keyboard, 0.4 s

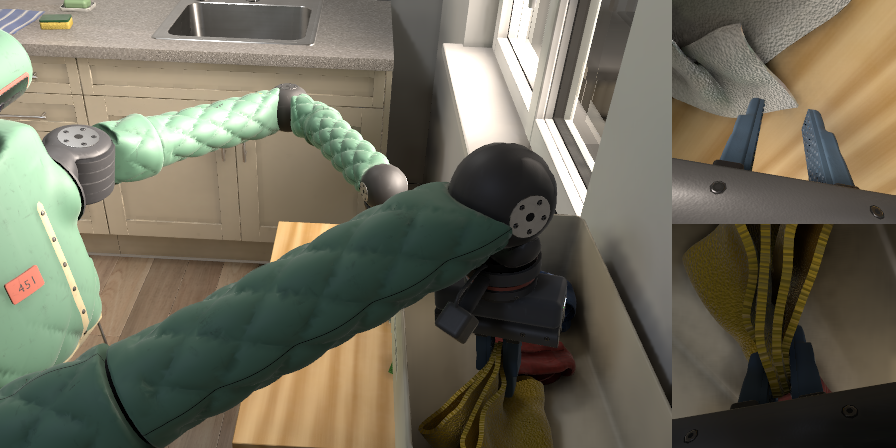R 173 507 479, 13 99 -6, -91 14 38, 10. L 121 878 1120, 6 100 3, -92 7 -37, 33. Camera 933, 1 56 83, 100 -3 0

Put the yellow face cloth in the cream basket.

R> a2 r2 s8 z26
